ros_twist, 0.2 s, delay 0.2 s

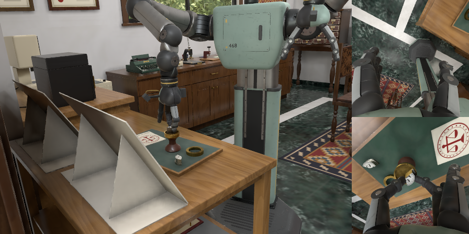R 548 -153 98, -1 0 -100, -69 -73 0, 15, tips 0 -18 145, 23 86 142, 0 15 146, -23 78 145. L 404 270 331, 0 0 -100, 0 -100 0, 126, tips 0 76 145, 23 -74 147, 0 -74 147, -23 -74 147. Base. Camera 1417 333 447, -84 -45 -30, -46 89 -6

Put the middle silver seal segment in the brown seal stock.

right_twist: {linear: {x: 0.001, y: -0.002, z: 0.060}, angular: {x: 0.00, y: 0.00, z: 0.00}}
right_gripper: {position: 0.024}
right_thumb: {thumb_x: 0.000, thumb_y: -0.023, thumb_z: 0.002}
right_index: {index_x: 0.000, index_y: -0.005, index_z: 0.004}
right_middle: {middle_x: 0.000, middle_y: 0.023, middle_z: 0.004}
right_ring: {ring_x: 0.000, ring_y: 0.012, ring_z: -0.006}
left_twist: {linear: {x: 0.000, y: 0.000, z: 0.000}, angular: {x: 0.00, y: 0.00, z: 0.00}}
left_gripper: {position: 0.126}
left_thumb: {thumb_x: 0.000, thumb_y: 0.000, thumb_z: 0.000}
left_index: {index_x: 0.000, index_y: 0.000, index_z: 0.000}
left_middle: {middle_x: 0.000, middle_y: 0.000, middle_z: 0.000}
left_ring: {ring_x: 0.000, ring_y: 0.000, ring_z: 0.000}
cmd_vel: {linear: {x: 0.000, y: 0.000}, angular: {z: 0.00}}
